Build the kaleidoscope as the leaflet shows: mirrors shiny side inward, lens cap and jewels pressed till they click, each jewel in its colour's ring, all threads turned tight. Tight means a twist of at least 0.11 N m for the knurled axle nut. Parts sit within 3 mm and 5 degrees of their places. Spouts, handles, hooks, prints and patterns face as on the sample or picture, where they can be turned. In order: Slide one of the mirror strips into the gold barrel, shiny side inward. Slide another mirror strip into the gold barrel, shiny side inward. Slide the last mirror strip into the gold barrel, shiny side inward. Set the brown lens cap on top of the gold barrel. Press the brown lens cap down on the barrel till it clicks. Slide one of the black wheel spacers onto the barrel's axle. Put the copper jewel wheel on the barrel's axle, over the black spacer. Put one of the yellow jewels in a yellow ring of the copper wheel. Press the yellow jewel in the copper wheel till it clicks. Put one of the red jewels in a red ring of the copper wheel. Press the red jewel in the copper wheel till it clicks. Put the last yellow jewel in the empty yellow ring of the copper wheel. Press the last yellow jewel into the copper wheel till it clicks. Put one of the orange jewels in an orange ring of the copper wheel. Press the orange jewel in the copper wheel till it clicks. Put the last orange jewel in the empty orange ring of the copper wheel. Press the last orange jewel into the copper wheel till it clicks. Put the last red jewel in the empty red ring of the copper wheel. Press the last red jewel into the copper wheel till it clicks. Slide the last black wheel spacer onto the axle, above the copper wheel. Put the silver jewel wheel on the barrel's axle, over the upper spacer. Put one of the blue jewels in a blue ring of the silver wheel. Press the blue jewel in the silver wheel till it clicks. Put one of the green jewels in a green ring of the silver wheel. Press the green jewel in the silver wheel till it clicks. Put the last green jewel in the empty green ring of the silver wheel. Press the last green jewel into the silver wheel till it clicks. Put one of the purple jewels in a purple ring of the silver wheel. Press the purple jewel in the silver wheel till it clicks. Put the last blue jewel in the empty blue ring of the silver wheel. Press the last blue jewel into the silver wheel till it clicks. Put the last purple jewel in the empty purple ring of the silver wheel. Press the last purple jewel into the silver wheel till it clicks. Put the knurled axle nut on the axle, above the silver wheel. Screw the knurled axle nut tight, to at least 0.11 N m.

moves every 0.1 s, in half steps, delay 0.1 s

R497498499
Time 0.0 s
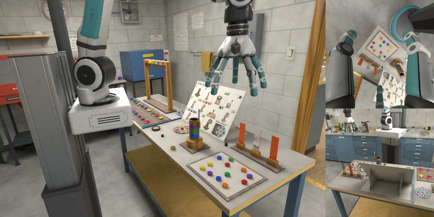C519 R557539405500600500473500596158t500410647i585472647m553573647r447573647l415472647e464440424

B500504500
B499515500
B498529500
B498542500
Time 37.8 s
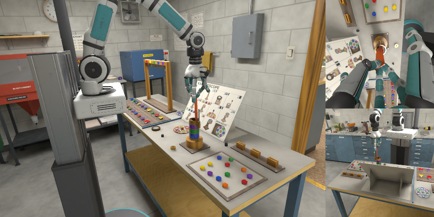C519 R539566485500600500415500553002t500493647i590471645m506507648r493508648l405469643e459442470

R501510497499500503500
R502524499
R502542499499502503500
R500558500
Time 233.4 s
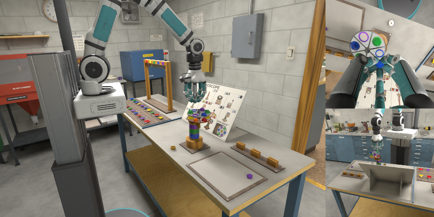C519 R539574488500600500516500599016t500482647i517494647m510513646r492512646l485495646e463444472

R491546490
R494540494
R497524497t500507497i490503495m495492496r506494496l508502496
R496510495500496500500t500502499i496501499m498497499r502498499l503501499
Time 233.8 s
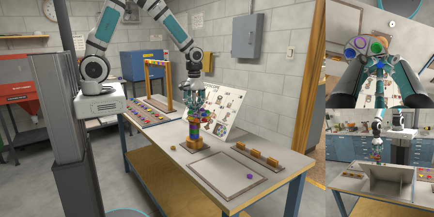C519 R538583487500600500518500598016t500482647i517494647m510513646r492512646l485495646e468446473

R496502495500492500500t500499500i501500500m500501500r500501500l499500500
hold
R497498497m500500499r500500499
Rt500499499i501500499m501500499r499500499l499499499
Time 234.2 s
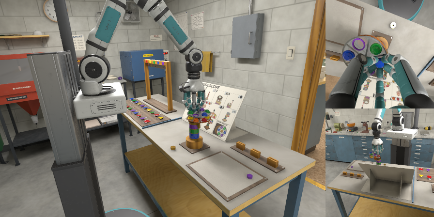C519 R537584487500600500514500599020t500481647i519494647m510514647r491514647l484495647e469447473

Rt500497500i502499500m502501500r499502500l498499500
Rt500497500i502499500m502502500r498502500
Rt500499500m501501500r499501500
R499492498i499500500m500501500r498502500l499500500
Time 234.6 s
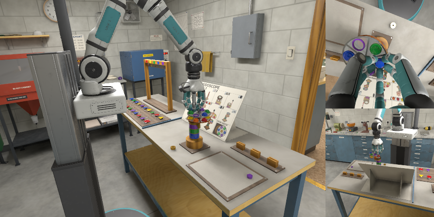C519 R537584486500600500514500599024t500478647i520493647m512516647r489515647l482494646e469447473

R499484498t500502500i498501500m499499500r501499500l501501500
R497478499t500506500i495502500m497496500r503496500l504502500
R497480499i495502500m497496500r503496500
R497488499t500506500i494502500m496496500r503496500l504501500
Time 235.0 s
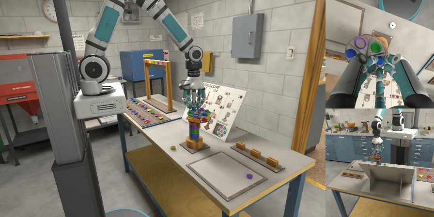C519 R537580487500600500514500599019t500482647i518494647m511514647r490514647l483495647e467446472

R499494498t500506500i494502500m497496500r503496500l505501500
Rt500507496i490503494m494492495r506492495l510503495
R499500496t500502500i498501499m499499500r501499500l501500500
R497506497i499500500m499500500l501500500
